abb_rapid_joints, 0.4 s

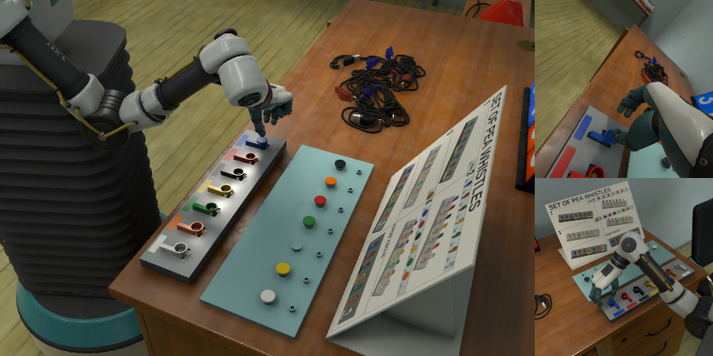R joints 29 -5 104 38 -104 -51, 510 -77 67, 5 13 -99, 35 93 14, 27, tips 14 26 124, 24 68 125, 6 68 125, -10 40 66, -21 39 59. Torso joints 282. Camera 570 -971 701, -5 75 -66, 100 7 0
MoveAbsJ [28.8,-4.9,103.7,37.5,-104.3,-50.5], vmax, fine, tool0;
g_MoveTo 27.4;
Set_thumb [14.4,25.6,124.1];
Set_index [23.7,68.1,125.5];
Set_middle [5.9,67.9,125.0];
Set_ring [-10.1,40.0,65.7];
Set_little [-21.2,39.0,59.4];
Set_torso [281.5];

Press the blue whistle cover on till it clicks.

MoveAbsJ [27.8,-4.6,102.2,38.0,-102.0,-52.0], vmax, fine, tool0;
Set_thumb [14.5,25.4,124.2];
Set_index [23.7,68.2,125.5];
Set_middle [5.9,68.0,125.0];
Set_ring [-10.2,39.9,65.7];
Set_little [-20.8,39.0,59.4];
